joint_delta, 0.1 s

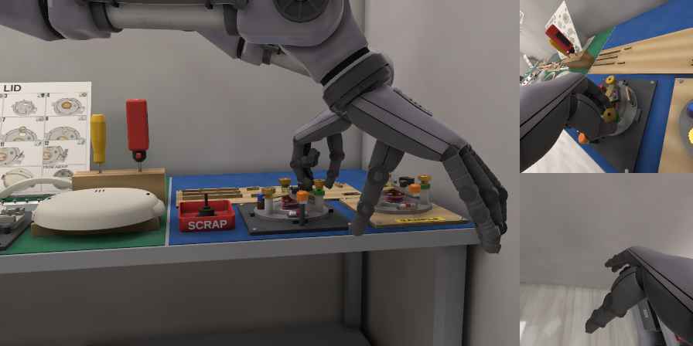R joints 28 -15 58 161 50 -170, 622 -8 113, 0 0 -100, 100 0 0, 96, tips 15 -12 123, 26 105 124, 5 106 125, -16 106 122, -40 102 103. L joints 36 12 33 -5 -104 156, 432 449 69, 0 0 -100, 97 -25 0, 22, tips 15 -27 125, 22 -65 126, 5 -62 125, -11 -40 66, -27 -38 59. Torso joints 756. Base. Camera 627 -523 253, -30 94 -17, 95 30 -1

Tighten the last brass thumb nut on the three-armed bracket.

L492498513491499486499t500500500i500498500m500504501r500500500l500500500
